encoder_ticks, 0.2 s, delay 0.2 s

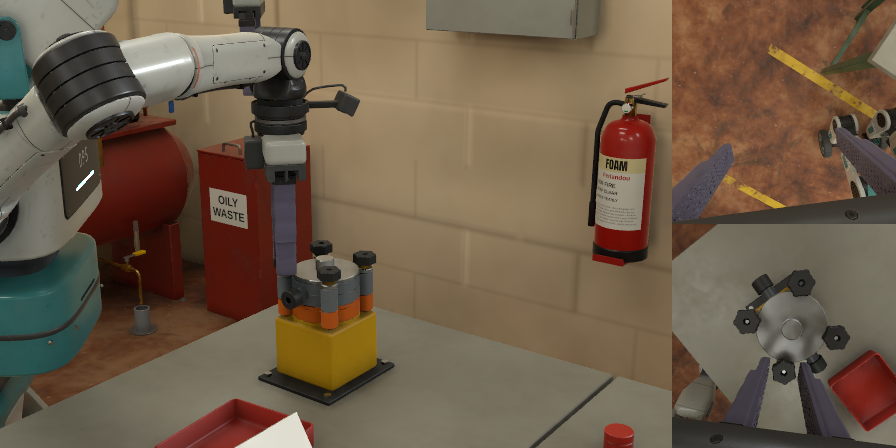R joints 131 31 -112 99 -56 87 52, 426 -136 163, 0 0 -100, 13 -99 0, 36. L joints 2 136 10 86 136 -102 5, 351 445 296, 0 0 -100, 0 -100 0, 128. Torso joints 228. Camera 484 -1299 572, 1 95 -30, 100 -1 -2
3543,2406,769,3176,1416,3036,2642,36,2076,3594,2160,3030,3598,888,2100,128,228

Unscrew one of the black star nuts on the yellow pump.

3621,2374,664,3179,1484,2971,3206,36,2077,3594,2160,3031,3598,889,2101,128,228
